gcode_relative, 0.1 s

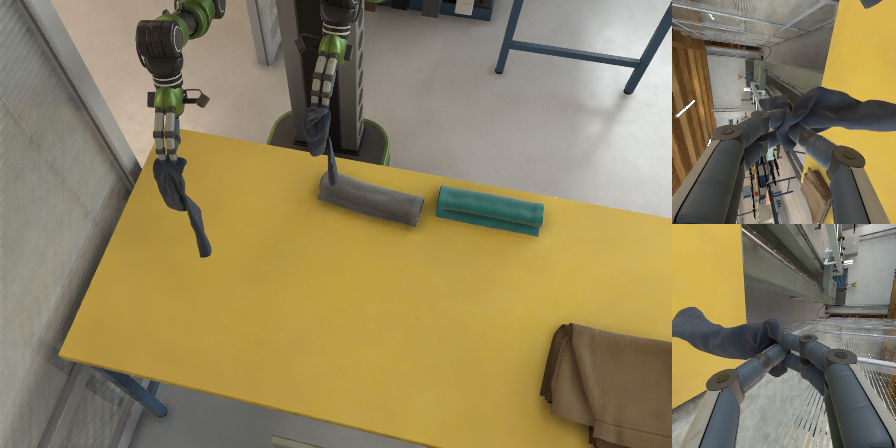R 670 -111 1220, 87 19 -46, 45 9 89, 0, tips 0 -7 145, 12 6 147, -12 6 147. L 479 171 1242, 95 0 -31, -31 0 -95, 0, tips 0 10 145, 12 -5 147, -12 -5 147. Base. Camera 1323 444 2328, -45 -14 -88, -24 97 -3

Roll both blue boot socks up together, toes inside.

T1 G91 G1 X6.8 Y1.9 Z-4.8 A0.0 B0.1 C2.1 S0.0
